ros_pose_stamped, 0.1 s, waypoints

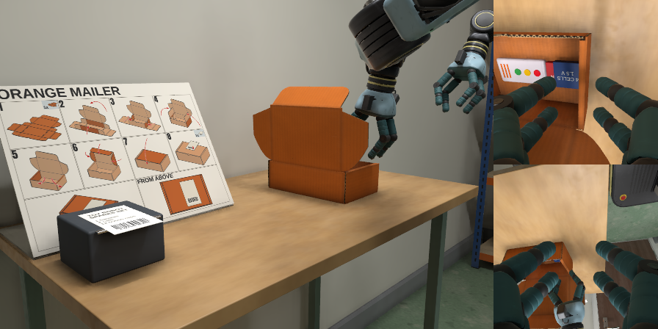R 408 -320 985, 9 49 -87, -98 19 0, 39, tips 19 -27 131, 19 28 132, -19 27 131, -19 -27 131. L 496 -58 894, 19 3 -98, -98 -1 -19, 38, tips 19 27 131, 19 -27 131, -19 -28 131, -19 28 131. Base. Camera -28 841 1057, 70 -69 -19, -70 -71 -1
right_pose: {position: {x: 0.4076, y: -0.3204, z: 0.9848}, orientation: {x: -0.615, y: 0.745, z: 0.166, w: 0.199}}
right_gripper: {position: 0.0391}
right_thumb: {thumb_x: 0.0188, thumb_y: -0.0274, thumb_z: 0.1313}
right_index: {index_x: 0.0186, index_y: 0.0278, index_z: 0.1316}
right_middle: {middle_x: -0.0186, middle_y: 0.0273, middle_z: 0.1312}
right_ring: {ring_x: -0.0186, ring_y: -0.0274, ring_z: 0.1311}
left_pose: {position: {x: 0.4957, y: -0.0579, z: 0.8942}, orientation: {x: -0.708, y: 0.699, z: -0.057, w: 0.081}}
left_gripper: {position: 0.0382}
left_thumb: {thumb_x: 0.0186, thumb_y: 0.0272, thumb_z: 0.1310}
left_index: {index_x: 0.0186, index_y: -0.0273, index_z: 0.1312}
left_middle: {middle_x: -0.0186, middle_y: -0.0277, middle_z: 0.1314}
left_ring: {ring_x: -0.0186, ring_y: 0.0275, ring_z: 0.1312}
base: {forward: 0.0000, left: 0.0000, turn_left: 0.000}

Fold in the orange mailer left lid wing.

right_pose: {position: {x: 0.4076, y: -0.3208, z: 0.9848}, orientation: {x: -0.614, y: 0.746, z: 0.165, w: 0.199}}
right_gripper: {position: 0.0388}
right_thumb: {thumb_x: 0.0188, thumb_y: -0.0269, thumb_z: 0.1313}
right_middle: {middle_x: -0.0186, middle_y: 0.0281, middle_z: 0.1316}
right_ring: {ring_x: -0.0186, ring_y: -0.0268, ring_z: 0.1311}
left_pose: {position: {x: 0.4966, y: -0.0576, z: 0.8530}, orientation: {x: -0.705, y: 0.702, z: -0.058, w: 0.082}}
left_thumb: {thumb_x: 0.0186, thumb_y: 0.0267, thumb_z: 0.1310}
left_index: {index_x: 0.0186, index_y: -0.0268, index_z: 0.1311}
left_middle: {middle_x: -0.0186, middle_y: -0.0268, middle_z: 0.1313}
left_ring: {ring_x: -0.0186, ring_y: 0.0271, ring_z: 0.1315}
base: {forward: 0.0001, left: 0.0004, turn_left: -0.001}
